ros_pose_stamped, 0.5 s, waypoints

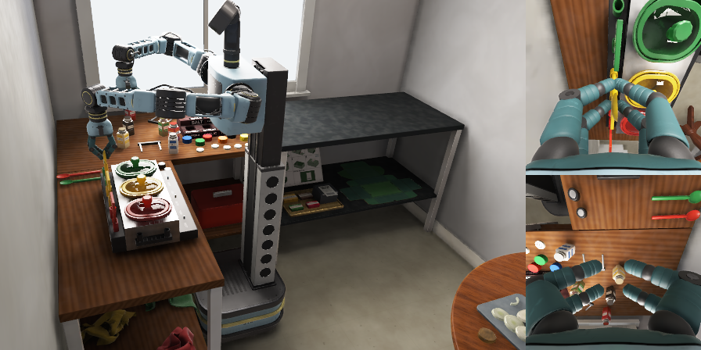R 419 -281 279, 0 0 -100, 100 0 0, 24, tips 19 -20 109, 19 20 109, -19 20 109, -19 -20 109. L 549 71 238, -1 0 -100, -100 -6 1, 0, tips 19 6 128, 19 -4 127, -19 -9 131, -19 11 131. Base. Camera 576 1622 1013, -34 -80 -49, -93 35 6
right_pose: {position: {x: 0.4186, y: -0.2810, z: 0.2793}, orientation: {x: -0.707, y: -0.708, z: 0.001, w: 0.000}}
right_gripper: {position: 0.0238}
right_thumb: {thumb_x: 0.0185, thumb_y: -0.0200, thumb_z: 0.1087}
right_index: {index_x: 0.0186, index_y: 0.0200, index_z: 0.1087}
right_middle: {middle_x: -0.0186, middle_y: 0.0201, middle_z: 0.1089}
right_ring: {ring_x: -0.0186, ring_y: -0.0201, ring_z: 0.1090}
left_pose: {position: {x: 0.5492, y: 0.0711, z: 0.2377}, orientation: {x: 0.727, y: -0.686, z: -0.004, w: 0.003}}
left_gripper: {position: 0.0000}
left_thumb: {thumb_x: 0.0185, thumb_y: 0.0064, thumb_z: 0.1278}
left_index: {index_x: 0.0186, index_y: -0.0042, index_z: 0.1267}
left_middle: {middle_x: -0.0186, middle_y: -0.0087, middle_z: 0.1306}
left_ring: {ring_x: -0.0186, ring_y: 0.0105, ring_z: 0.1306}
base: {forward: 0.0000, left: 0.0000, turn_left: 0.000}

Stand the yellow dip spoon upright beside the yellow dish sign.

right_pose: {position: {x: 0.4181, y: -0.2815, z: 0.2790}, orientation: {x: -0.707, y: -0.708, z: 0.000, w: 0.002}}
right_gripper: {position: 0.0240}
right_thumb: {thumb_x: 0.0185, thumb_y: -0.0201, thumb_z: 0.1086}
right_index: {index_x: 0.0186, index_y: 0.0199, index_z: 0.1088}
right_middle: {middle_x: -0.0186, middle_y: 0.0202, middle_z: 0.1088}
right_ring: {ring_x: -0.0186, ring_y: -0.0202, ring_z: 0.1089}
left_pose: {position: {x: 0.5492, y: 0.0711, z: 0.2217}, orientation: {x: 0.727, y: -0.686, z: -0.003, w: 0.004}}
left_thumb: {thumb_x: 0.0185, thumb_y: 0.0101, thumb_z: 0.1297}
left_index: {index_x: 0.0186, index_y: -0.0089, index_z: 0.1285}
left_middle: {middle_x: -0.0186, middle_y: -0.0045, middle_z: 0.1285}
left_ring: {ring_x: -0.0186, ring_y: 0.0063, ring_z: 0.1285}
base: {forward: 0.0002, left: -0.0002, turn_left: 0.000}
